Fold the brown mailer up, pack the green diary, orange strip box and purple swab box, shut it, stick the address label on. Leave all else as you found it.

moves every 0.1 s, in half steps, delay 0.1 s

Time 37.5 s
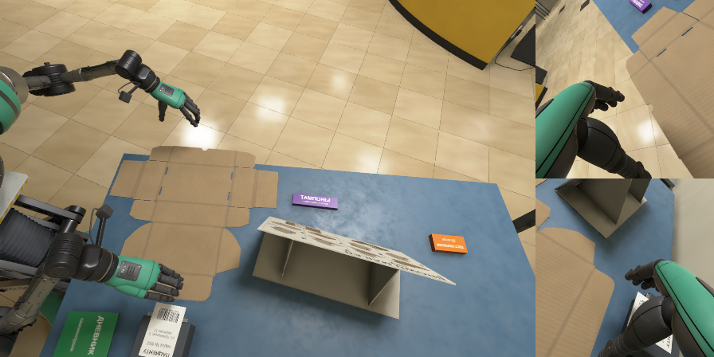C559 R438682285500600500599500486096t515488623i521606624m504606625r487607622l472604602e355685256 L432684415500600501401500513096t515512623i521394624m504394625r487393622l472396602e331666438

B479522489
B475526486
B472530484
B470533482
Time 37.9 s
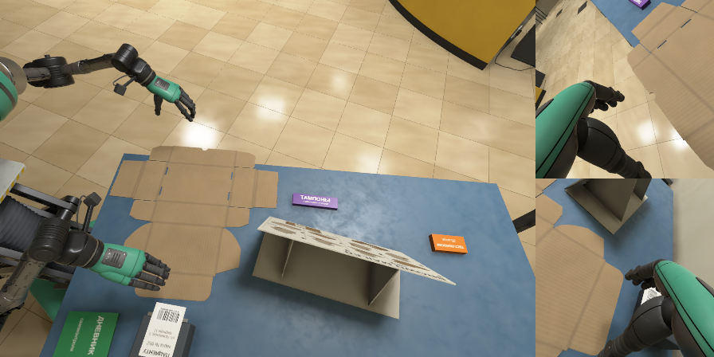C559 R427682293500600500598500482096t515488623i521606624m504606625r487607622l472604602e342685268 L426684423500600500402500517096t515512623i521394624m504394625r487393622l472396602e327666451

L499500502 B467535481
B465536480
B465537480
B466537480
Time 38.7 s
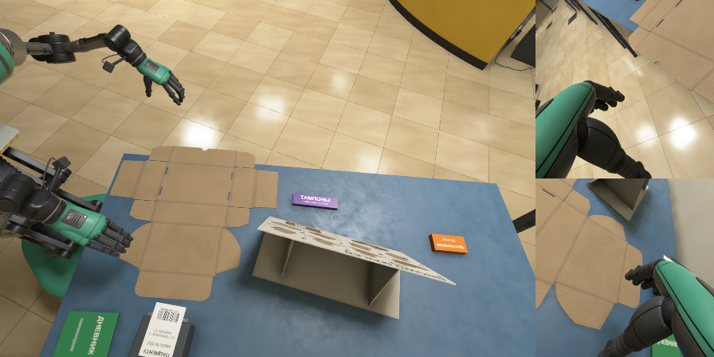C559 R400682315500600500596500471096t515488623i521606624m504606625r487607622l472604602e313685298 L413684444500600500404500528096t515512623i521394624m504394625r487393622l472396602e318666482

B480522489
B484516491
B490510494
R500500496 B495505497
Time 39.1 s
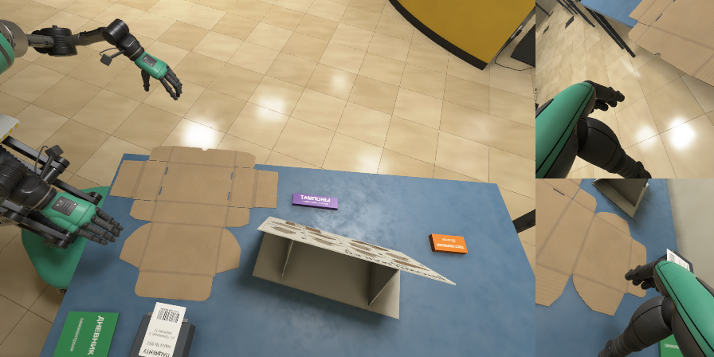C559 R394682321500600500595500468096t515488623i521606624m504606625r487607622l472604602e306685306 L411684449500600500405500531096t515512623i521394624m504394625r487393622l472396602e316666490

B498503498
B499506496
B498511492
B496516487
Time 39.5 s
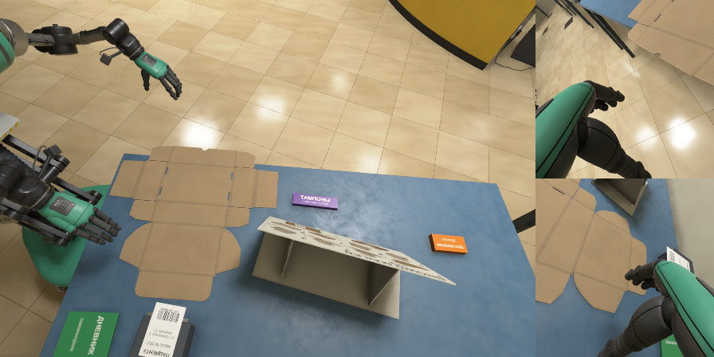C559 R393682321500600500594500467096t515488623i521606624m504606625r487607622l472604602e305685309 L412684449500600500405500532096t515512623i521394624m504394625r487393622l472396602e318666492

B495521483
B494526479
B493530476
B493534473
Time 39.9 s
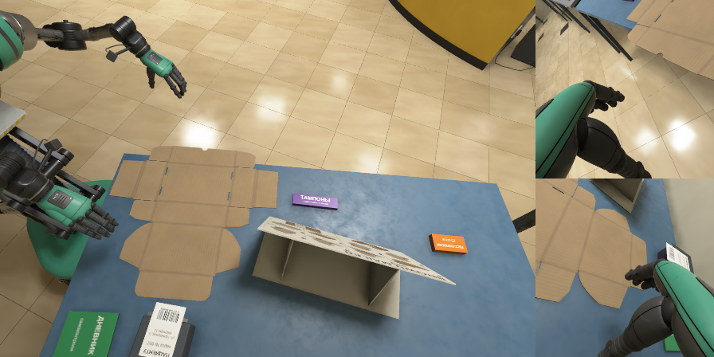C559 R390682325500600500592500461096t515488623i521606624m504606625r487607622l472604602e302685318 L417684452500600500407500538096t515512623i521394624m504394625r487393622l472396602e325666500

B492538469
B491541466
B490544464
B490547463
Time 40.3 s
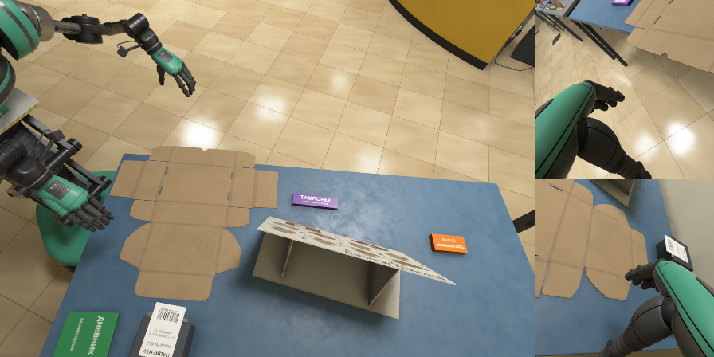C559 R386682332500600500588500453096t515488623i521606624m504606625r487607622l472604602e298685334 L425684455500600500412500547096t515512623i521394624m504394625r487393622l472396602e339666512

B489550461
B489552459
B489553457
B489553457
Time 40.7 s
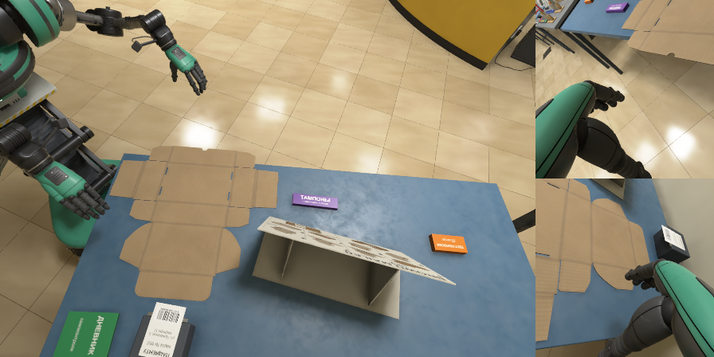C559 R382682341500600500582500442096t515488623i521606624m504606625r487607622l472604602e294685353 L435684459500600500418500557096t515512623i521394624m504394625r487393622l472396602e357666526

B489553457
B489553458
B489552458
B489551459
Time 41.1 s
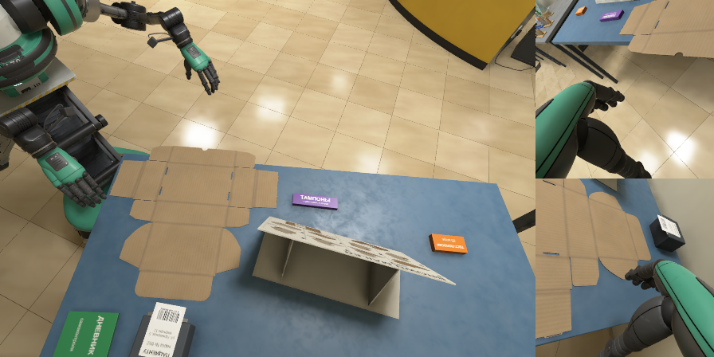C559 R379682351500600500574500432096t515488623i521606624m504606625r487607622l472604602e293685374 L447684461500600500426500567096t515512623i521394624m504394625r487393622l472396602e377666537

B490549461
B490547463
B490544465
B491541467
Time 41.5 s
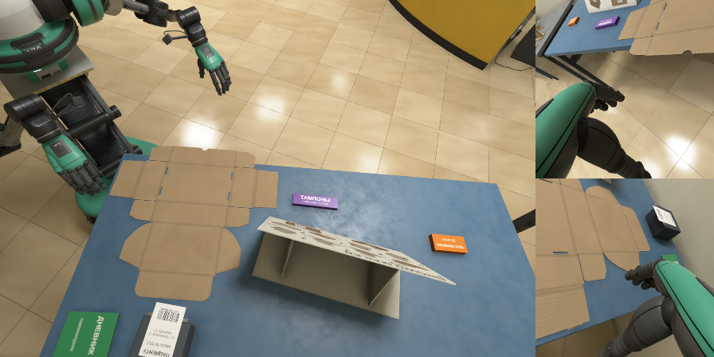C559 R377682359500600500567500425096t515488623i521606624m504606625r487607622l472604602e295685388 L456684462500600500433500574096t515512623i521394624m504394625r487393622l472396602e392666544

B492537470
B493533473
B493529476
B494525480
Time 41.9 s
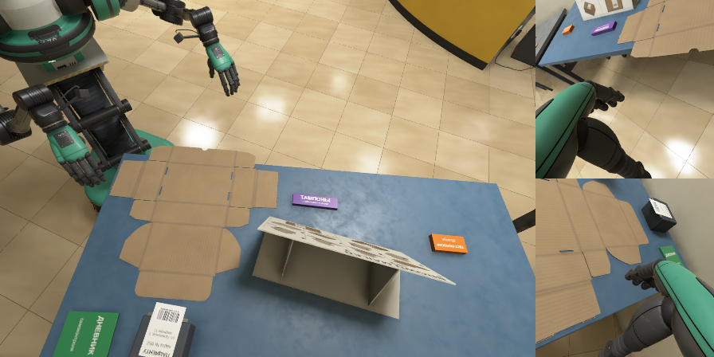C559 R377682366500600500559500419096t515488623i521606624m504606625r487607622l472604602e297685406 L465684462500600500440500580096t515512623i521394624m504394625r487393622l472396602e411666550

B495520484
B497515488
B498510492
B499505496
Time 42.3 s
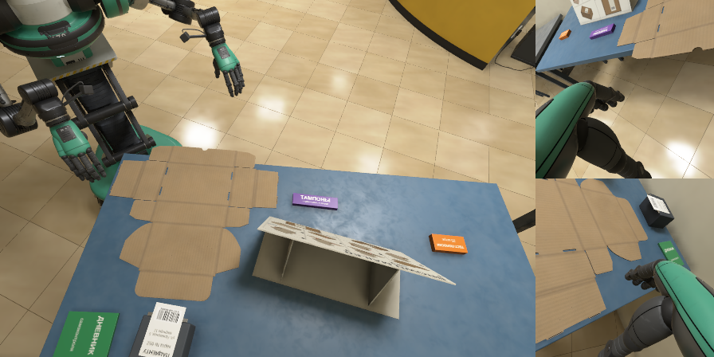C559 R377682370500600500556500417096t515488623i521606624m504606625r487607622l472604602e299685412 L468684461500600500443500582096t515512623i521394624m504394625r487393622l472396602e418666551

B500504497
B501508495
B501515490
B503522485
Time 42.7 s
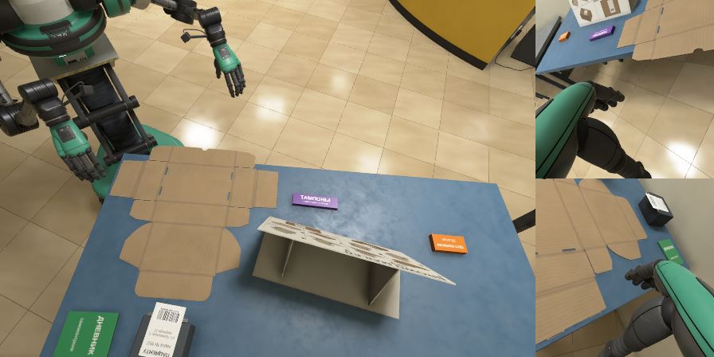C559 R377682370500600500555500416096t515488623i521606624m504606625r487607622l472604602e301685414 L470683460501600500445500583096t515512623i521394624m504394625r487393622l472396602e423666552

B504529480
B505535475
B506541471
B507547467
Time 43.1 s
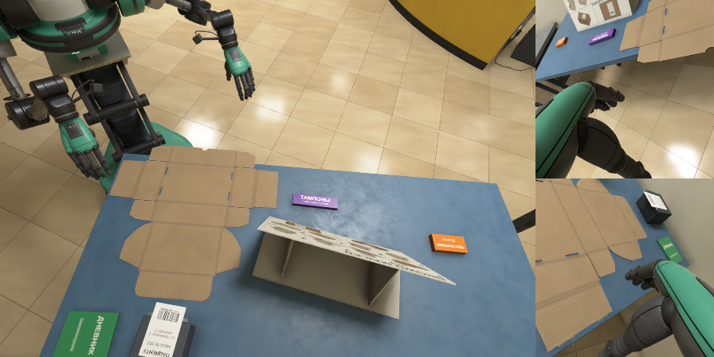C559 R382682373500600500549500413096t515488623i521606624m504606625r487607622l472604602e308685422 L481683456501600500451500587096t515512623i521394624m504394625r487393622l472396602e440666550

B508552464
B508556461
B509559459
B510561457
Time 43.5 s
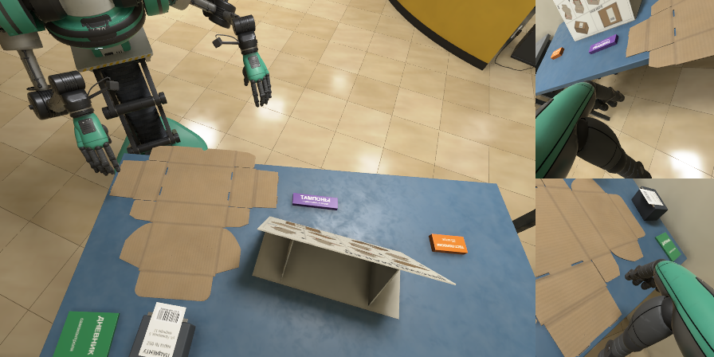C559 R390682377500600500538500408096t515488623i521606624m504606625r487607622l472604602e322685434 L498684448500600500461500592096t515512623i521394624m504394625r487393622l472396602e467666547

B510562456
B510563456
B510564456
B510563457
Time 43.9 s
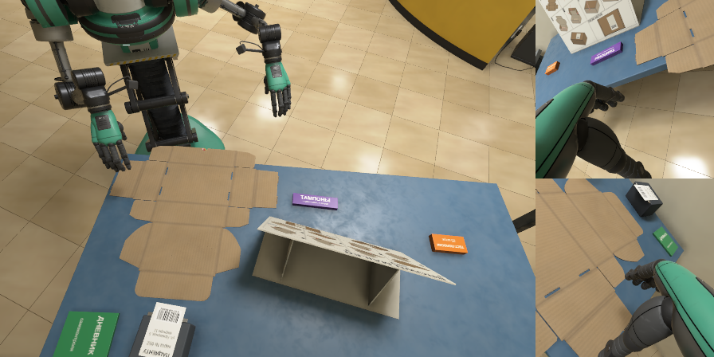C559 R399682380500600500526500403096t515488623i521606624m504606625r487607622l472604602e340685445 L516684436500600500473500596096t515512623i521394624m504394625r487393622l472396602e498666538

B509560458
B509557460
B508554462
B507549465
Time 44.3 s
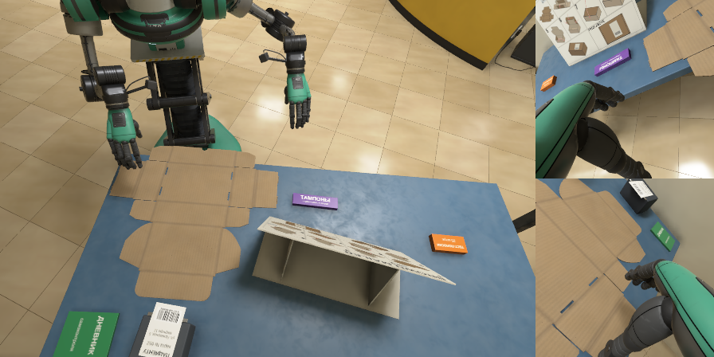C559 R408682382500600500514500401096t515488623i521606624m504606625r487607622l472604602e357685454 L531684424500600500485500599096t515512623i521394624m504394625r487393622l472396602e525666527

B506544469
B506539473
B505533477
B503526482
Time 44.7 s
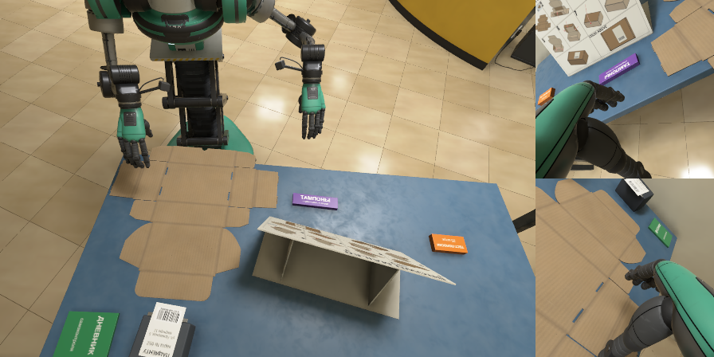C559 R414682382500600500506500400096t515488623i521606624m504606625r487607622l472604602e369685458 L540684414500600500493500600096t515512623i521394624m504394625r487393622l472396602e543666517

B502519487
B501511492
hold
hold
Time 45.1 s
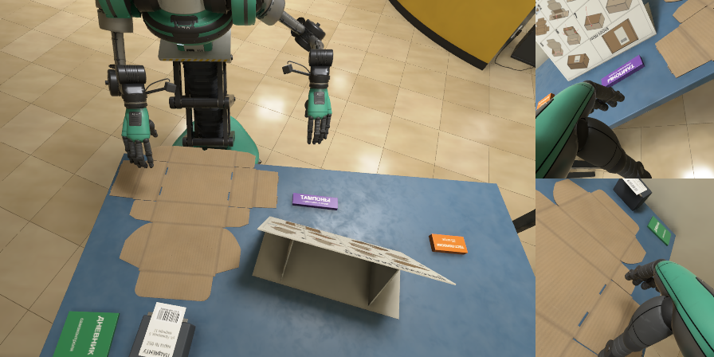C559 R416682382500600500503500400096t515488623i521606624m504606625r487607622l472604602e373685460 L543684411500600500496500600096t515512623i521394624m504394625r487393622l472396602e548666514

hold
hold
hold
R511506494501492498500t500503501i500497501m500497500r500497500l500498501e490494494 L458510485486496492500t500497501i500503501m500503500r500503500l500502501
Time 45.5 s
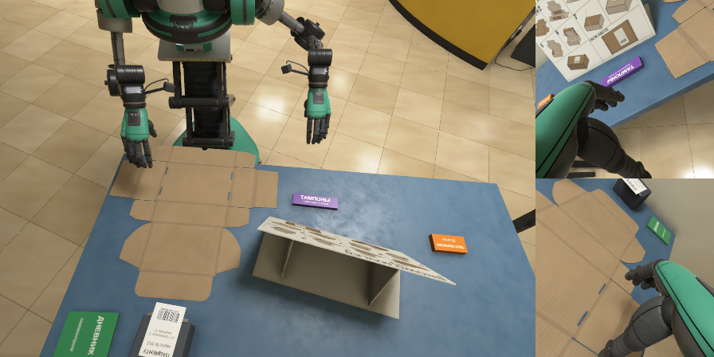C559 R416682382500600500503500400096t515488623i521606624m504606625r487607622l472604602e373685460 L542684411500600500496500600096t515512623i521394624m504394625r487393622l472396602e548666514

R519514486502486496500t500508501i500492501m500491500r500491500l500494503e477488487 L413518469474492483500t500492501i500508501m500509500r500509500l500506503
R521518480502484494500t500512501i500489501m500488500r500488500l500492504e472486484 L392522463469492481500t500488501i500511501m500512500r500512500l500508504
R521518480500482494500t500512500i500488500m500488500r500488500e476486486 L393522461467494480500t500488500i500512500m500512500r500512500
R525518482500482494500t500511500i500489500m500488500r500488500l501495502e487490490 L395522462466494482500t500489500i500511500m500512500r500512500l501505502e455554478
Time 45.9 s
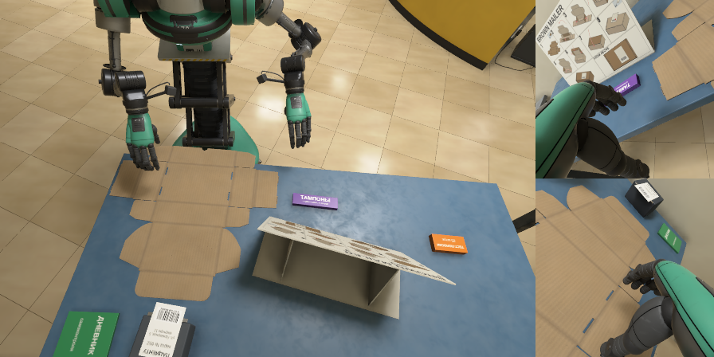C559 R420685379503600501515501401078t515500624i521593626m504594625r488594622l472597606e368682456 L523688403514597480492521597078t515500624i521407626m504406625r487406622l472403606e544672512

R526516483502482494500t500512500i500489500m500488500r500488500l501493503 L398522465466492482500t500488500i500511500m500512500r500512500l501507503
R526516485502482494500t500513500i500489500m500488500r500488500l500488503 L401524479471490482500t500487500i500511500m500512500r500512500l500512503
R524516484500482494500t500512500i500489500m500488500r500488500l500485502 L405526496477488482500t500488500i500511500m500512500r500511500l500515502
R522516483500482494500t500510500i500488500m500488500r500488500l500488500e496490490 L412530525484484485500t500496500i500502500m500501500r500505500l500510500
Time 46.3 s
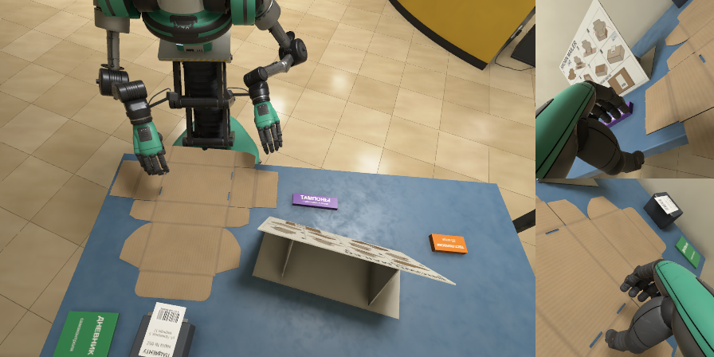C559 R426689375506600503528502404049t515515624i521579626m504579625r488579622l472583610e369681455 L502693397528588462489542590049t515485624i521421626m504421625r487421622l472417610e529685508

R523516481500484494500t500509500i500495500m500495500r500495500l500491499e487484484 L420532548489484489500t501483497i500508499m500504499r500504500l500506499
R522516483500484494500t500502500i500494500m500495500r500495500l500496500e493486484 L426534554489492495500t500499500i500503500m500503500l500500499
R524516484502482494500t500503500l500495500 L429536547483502504500t500494499i500506499l500502500e478504545
R525518482502482494500t500503499i500497499m500498499l500497500 L430536530472516510500t499505501i500499500e505490547
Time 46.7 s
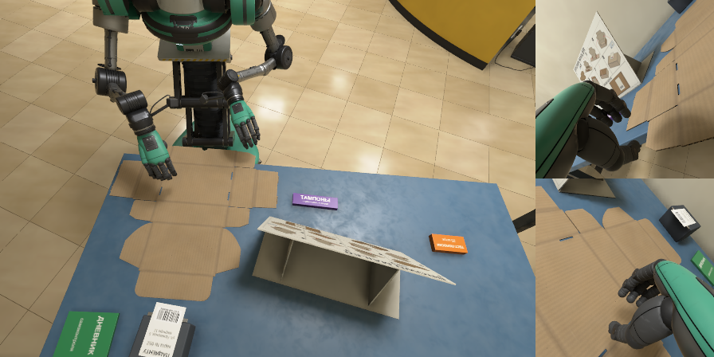C559 R431693371510599506540502408034t515522625i521570626m504570625r488570622l472574609e368678451 L486700407533583455485551584037t515478624i521427625m504425625r488425622l473422609e519690515

R525516482500484494500t501515497i500492498m500496499 L430538517464526515500i500499500e519482544
R525518482500484494500t500502500i500498500m500499500e503488486 L430540513459532520500e523480535
R525516482500482496500t501508498i500495499m500497499e496480479 L429540510459536522500
R522518483500482496500t499494502i500504501m500501501e499480480 L428540508459536522500
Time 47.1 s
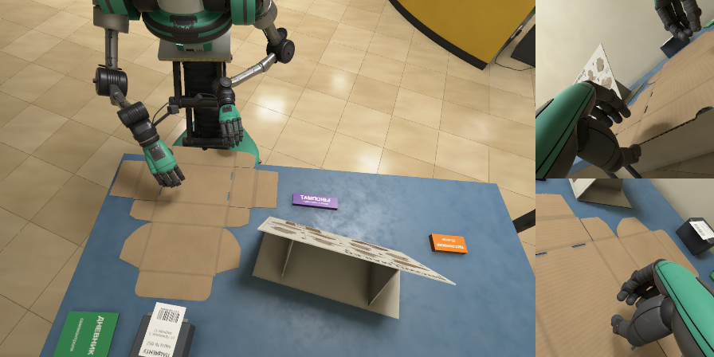C559 R437697368512599508552501415022t515530623i521565625m504568625r488570622l472572609e369675448 L469708409510569428494572569039t515480624i521426625m504426625r488425622l473424609e522686523

R522516483502484494500e503482482 L432540507464534520500
R515508489t499494501m500502501e503488488 L457524504478522513500
Re499496497 L487508501491510505500
R500498500498500499500
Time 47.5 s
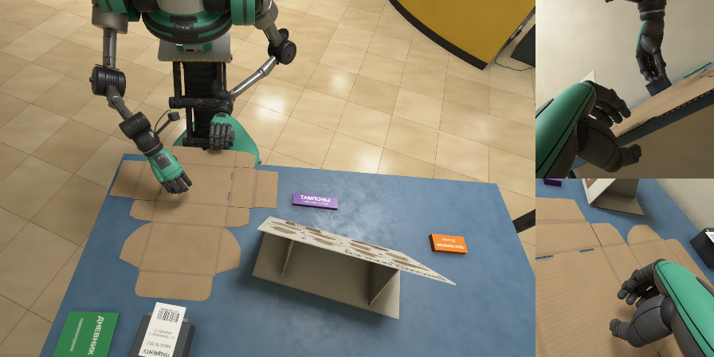C559 R440699365514598510558501419029t515525624i521569625m504569626r488570622l472572609e370672445 L459713410491556417497583556039t515480624i521426625m504426625r488425622l473424609e524687520

hold
hold
hold
L501498498
L501498498
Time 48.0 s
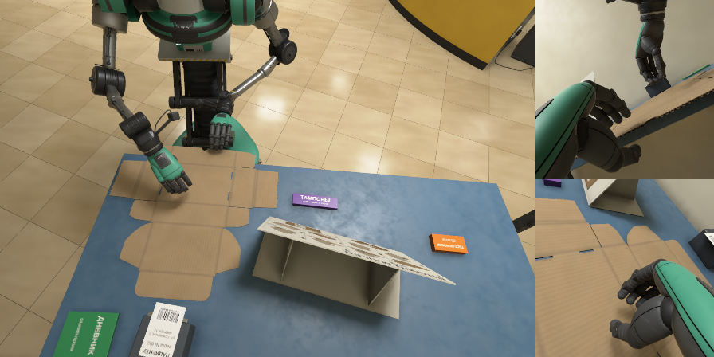C559 R440699365514599510558500419030t515525624i521569625m504569626r488570622l472572609e370673445 L459713410491556417497583556039t515480624i521426625m504426625r488425622l473424609e524686520

hold
hold
R499524502 L499500482
R499546502500498500500 L497502464499498502500
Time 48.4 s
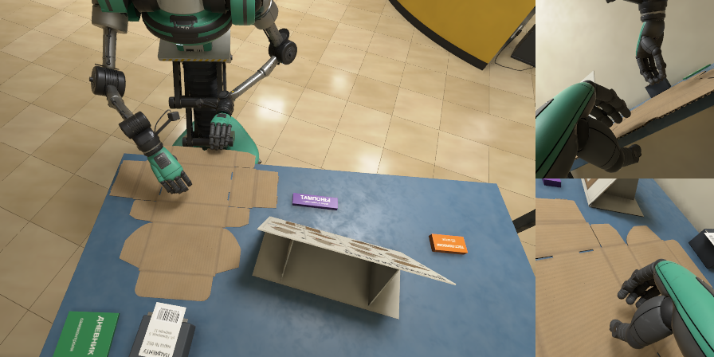C559 R440701365514599510558500419030t515525624i521569625m504569626r488570622l472572609e370673446 L459713408491556417497583556039t515480624i521426625m504426625r488425622l473424609e523687519

R499548502 L495502455
R499532502 L495502459
R499516502 L497502475
hold
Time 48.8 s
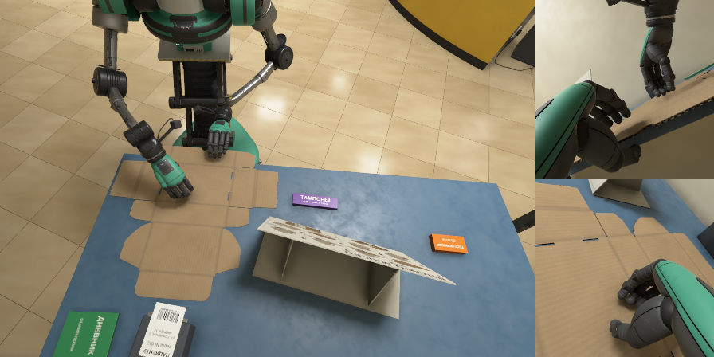C559 R439708366514599510559500419030t515525624i521569625m504569626r488570622l472572609e370675448 L458713400492555417496583556039t515480624i521426625m504426625r488425622l473424609e520690514

hold
hold
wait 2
L499500502
L499500502498500499500
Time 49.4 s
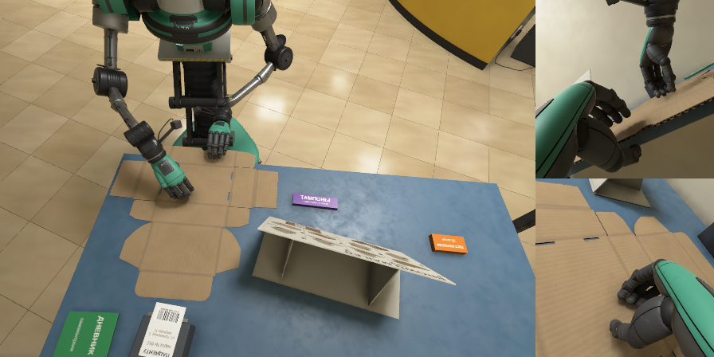C559 R439708366514599510559500419030t515525624i521569625m504569626r488570622l472572609e370675448 L458713400491555417496583556039t515480624i521426625m504426625r488425622l473424609e520690514

L499500502
hold
hold
R500502500
R500508500
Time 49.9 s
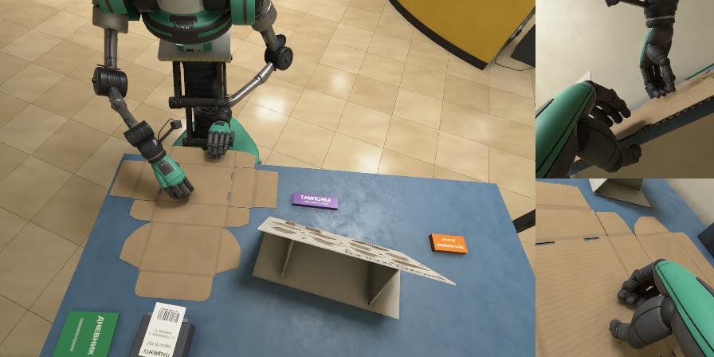C559 R439708366514599510559500419030t515525624i521569625m504569626r488570622l472572609e370675448 L458713401492555417496583555039t515480624i521426625m504426625r488425622l473424609e520690514

R502512501
R500514500
R499516502
R499518502
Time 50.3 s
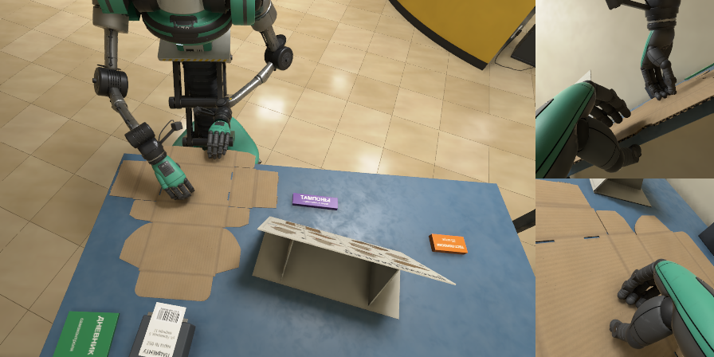C559 R440710365514599509559499419029t515525624i521569625m504568625r488569622l472572609e370675448 L458713401492555417496583555039t515480624i521426625m504426625r488425622l473424609e520690514

R499522502
R498524504504500500500r500501500
Rm500503502
Rr500502501
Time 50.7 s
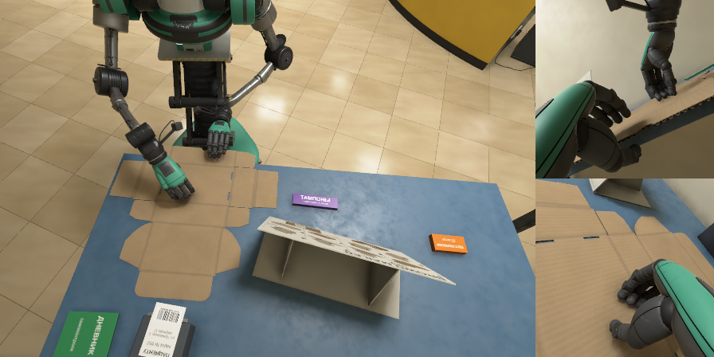C559 R440710365515599508559498419029t515524624i521569625m504568624r488569621l472572609e370675448 L458713401492555417496583555039t515480624i521426625m504426625r488425622l473424609e520690514

Rt501500501
Rm500504503
hold
R498526504m499504503 L500486494506502500500
Rr500502501 L503458488513504499500
R498528504m499505503 L504440480522504500500e507496499
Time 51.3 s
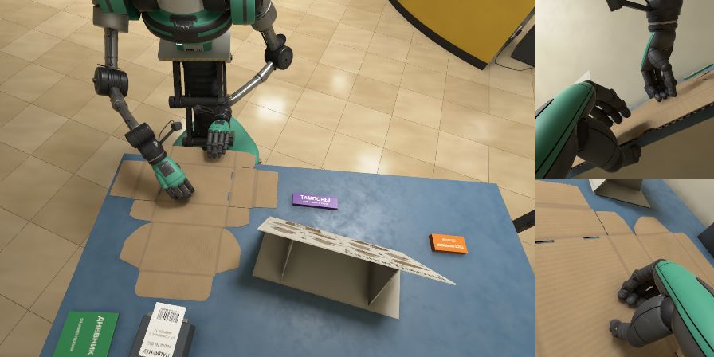C559 R440710365515599508559498419029t514525625i521569625m504568625r488569622l472572609e370676448 L458710400491558419497581559040t515481624i521426625m504426625r488425622l473424609e520689515

L501436470528506500500e516496472
Rr499503500 L499444461532508502500t500497500e524494441
Rm500506503 L497458454536508502500t500495500
L496470451537508500500t501492499
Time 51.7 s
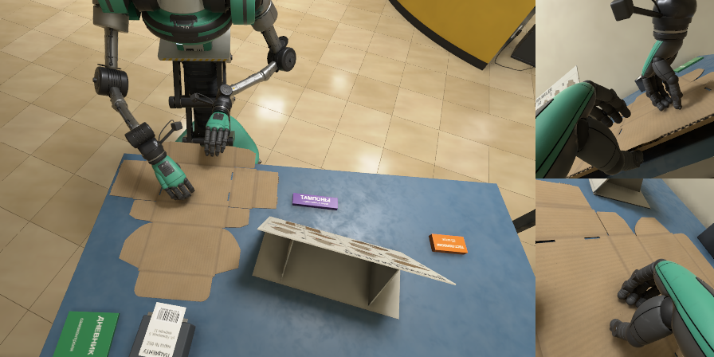C559 R440710365515599508559498419028t515525625i521569625m504568625r487571622l472572609e370676448 L458699394487575435499566575048t514489625i521426625m504426625r488425622l473424609e524688504

Rt502498500r501500500 L494478450537506500500t502489499
Rm500506503r500499500 L496488447537506500500t503486499
Rr500499500 L495498444537506500500t503485499
Rm500507503r500499500 L494506439535506499500t504484499
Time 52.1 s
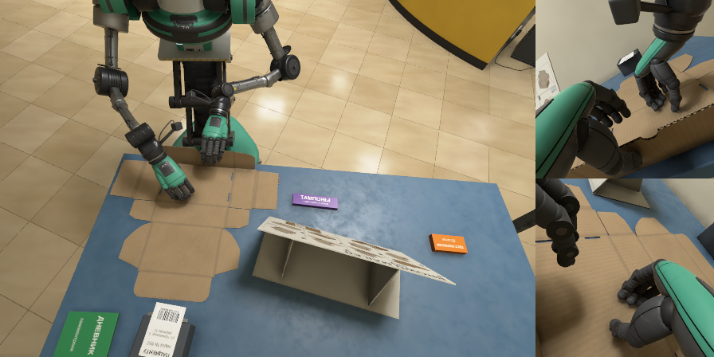C559 R440710365515599508559497419029t515525624i521569625m504568625r487571622l472572609e370676448 L457697386485588454503547588046t513487625i521426625m504426625r488425622l473424609e525686490

Rt501498500m500507504 L495512438535506499500t504485498
Rr500498500 L495512448529504499500t504486498
Rm500508504 L496508466518502499500t504487498
L500508483509500499500
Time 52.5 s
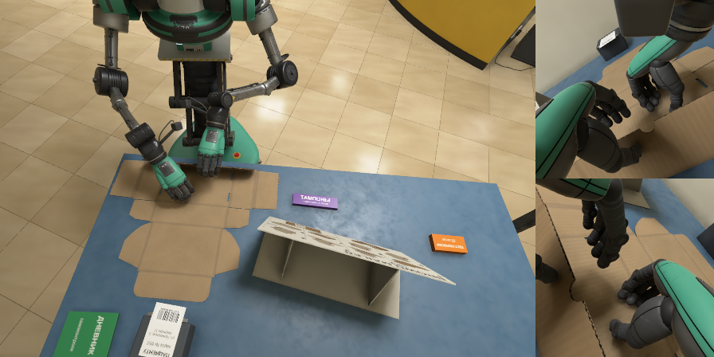C559 R440710365515599508559497419029t515524624i521569625m504568624r487571622l472572609e370676448 L456698376485596476507525597038t516479624i521426625m504426625r488425622l473424609e521682472

Rm500509504r500498500
Rt501498501 L503504497502498501500
Rm500509504 L504504506506496500500t501494499
Rm500510504r500498500 L504502521518494499500
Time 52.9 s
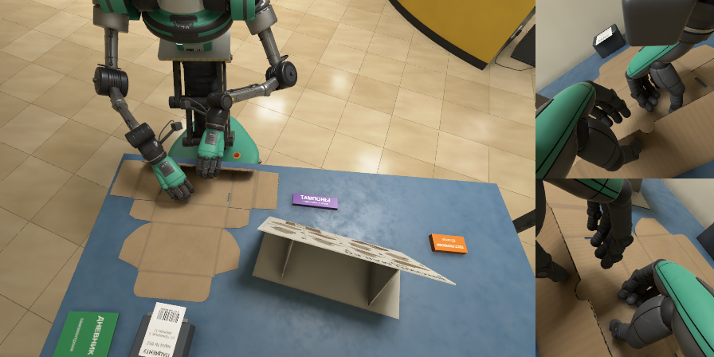C559 R440710365515599508559497419029t515525624i521569625m504568625r487570622l472572609e370676448 L456698377484597479507522597034t517475624i521426625m504426625r488425622l473424609e521681471

R498530504 L506500539527492498500t500498500
L507502537527494498500t500500501e503492493
Rt501497501m500510505 L505506519t499502501
Lt499503501
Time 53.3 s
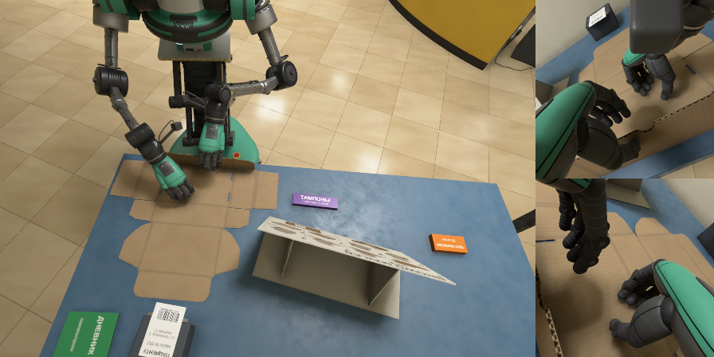C559 R440710365515599508559497419029t515525624i521569625m504568625r487569622l472572609e370675448 L457697384486599493504508600034t517475624i521426625m504426625r488425622l473424609e521680470

Rm499511505 L503508497503498499500t499503500
Rr500501500 Lt499503500
R498530506 Lt499502500
Rt501497500m499512505 Lt499501500
